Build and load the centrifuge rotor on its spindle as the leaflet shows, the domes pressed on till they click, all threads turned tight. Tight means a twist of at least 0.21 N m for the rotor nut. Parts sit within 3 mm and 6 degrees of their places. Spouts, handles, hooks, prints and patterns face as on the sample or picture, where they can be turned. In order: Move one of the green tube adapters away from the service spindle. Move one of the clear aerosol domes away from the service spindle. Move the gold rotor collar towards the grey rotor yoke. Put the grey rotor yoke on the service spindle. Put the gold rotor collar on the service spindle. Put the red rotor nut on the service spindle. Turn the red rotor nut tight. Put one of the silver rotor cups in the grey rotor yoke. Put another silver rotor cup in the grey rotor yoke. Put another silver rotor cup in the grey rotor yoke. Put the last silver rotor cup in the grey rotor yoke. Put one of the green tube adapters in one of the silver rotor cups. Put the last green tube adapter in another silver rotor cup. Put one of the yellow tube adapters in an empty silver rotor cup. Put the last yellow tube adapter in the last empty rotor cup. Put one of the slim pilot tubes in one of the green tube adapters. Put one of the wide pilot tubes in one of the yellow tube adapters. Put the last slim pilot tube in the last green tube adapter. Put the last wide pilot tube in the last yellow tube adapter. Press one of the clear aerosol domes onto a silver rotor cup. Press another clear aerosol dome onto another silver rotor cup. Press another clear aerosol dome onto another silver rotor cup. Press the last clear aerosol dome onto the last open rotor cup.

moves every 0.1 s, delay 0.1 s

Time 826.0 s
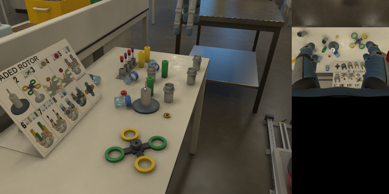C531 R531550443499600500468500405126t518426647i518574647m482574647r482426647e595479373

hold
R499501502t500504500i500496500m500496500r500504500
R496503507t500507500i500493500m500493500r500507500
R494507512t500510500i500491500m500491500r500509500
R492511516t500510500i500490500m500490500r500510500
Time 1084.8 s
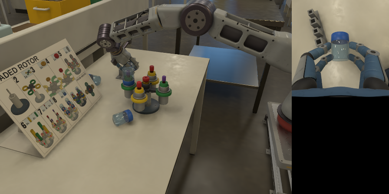C531 R479621527529578556575518436041t518472646i518528646m482527646r482473646e544543458

R503467487522512517500
R503471486521510519500
R504471484519508522500
R505473483517507524500
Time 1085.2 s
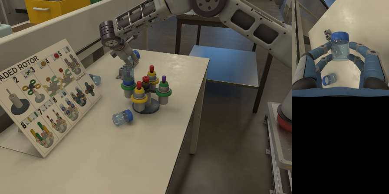C531 R480607521519564574554557438041t518472646i518528646m482527646r482473646e550527448

R506473481515505525500
R505475478513503526500
R506475476510502528500
R507477475508500529500
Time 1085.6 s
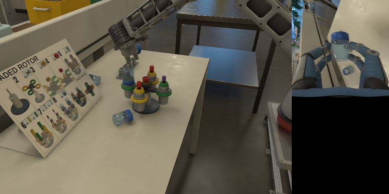C531 R482596512500552586523583450041t518472646i518528646m482527646r482473646e559512440

R508478473505498530500
R508481470501497530500
R509482469497496530500
R509484468494495529500
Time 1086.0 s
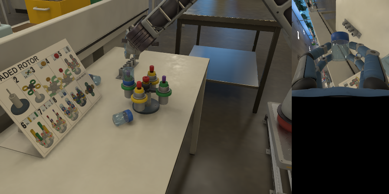C531 R484587499475543587486587453041t518472646i518528646m482527646r482473646e571499432

R510487467490494528500
R510490466487493526500
R510493466483493524500
R509496465480494522500
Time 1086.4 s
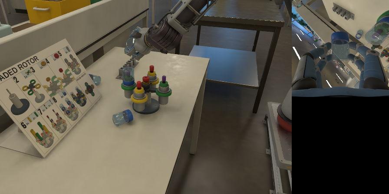C531 R488582484450543575460566436041t518472646i518528646m482527646r482473646e586489428

R510499464478495520500
R510504464475495517500
R509510464473496513500
R509518464473498510500
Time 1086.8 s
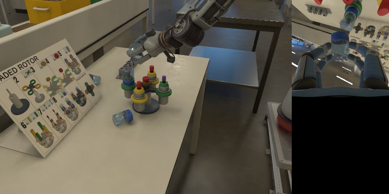C531 R491584467434551555452528417041t518472646i518528646m482527646r482473646e597483425

R508529468476499506500
R506536475482499503500
R503532485489500501500
R501522493495500501500
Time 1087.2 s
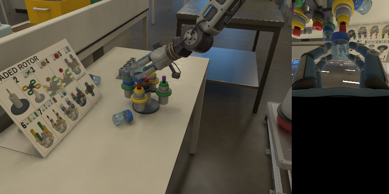C531 R494598456430559540451501413041t518472646i518528646m482527646r482473646e594484425

R500511498
R500504500
hold
hold
hold
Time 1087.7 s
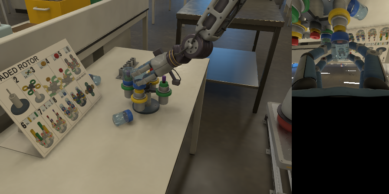C531 R494601455429559539452500412041t518472646i518528646m482527646r482473646e591486425

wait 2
R499502502499500499500
R498505503499500498500
R499509502
R500512500
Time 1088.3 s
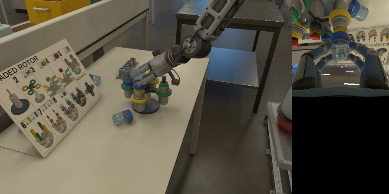C531 R493603456430561538452500412041t518472646i518528646m482527646r482473646e590486426

R500513500
R500512499
R500507500
R500503500
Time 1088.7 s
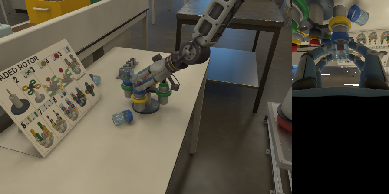C531 R493607456430561539452500413041t518472646i518528646m482527646r482473646e586488426

hold
hold
R500505500
R500511500
R500513500
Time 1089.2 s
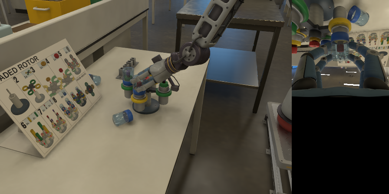C531 R493609456430561539452500413041t518472646i518528646m482527646r482473646e584490427

R500513500
R500514500
R500518500
R500518500
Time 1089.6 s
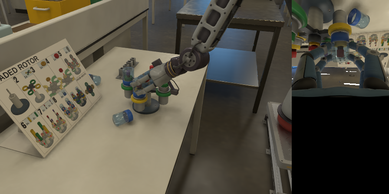C531 R493611456430559539451500413040t518472646i518528645m482527646r482473646e581491427

hold
hold
R501510500
R501506500
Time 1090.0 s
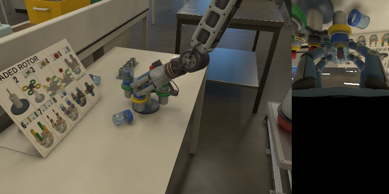C531 R493612456430559539451500413041t518471646i518528645m482527646r482473646e581491427

R501503500
R501501500
R501501501
R501501501t500512497i500482496m500483495r500518495
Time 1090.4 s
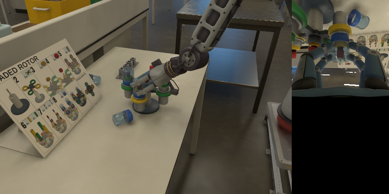C531 R493611456430561539451500413041t518471646i518528645m482526646r482473646e582490427

Rt500504499i500494499m500494499r500506499
R501500500t500499500i500499500m500500501r500499500
Ri500500499m500500499
Rt500499500m500500499
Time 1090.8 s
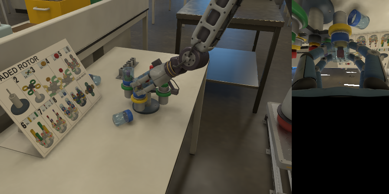C531 R493611456430561539451500413044t518470646i518530646m482528647r482471646e583490427

Rt500499500i500500499m500500499r500500499
Rt500497500i500502500m500502500r500498500
Rt500493500i500507501m500508500r500491500
Rt500493500i500509501m500512500r500489500
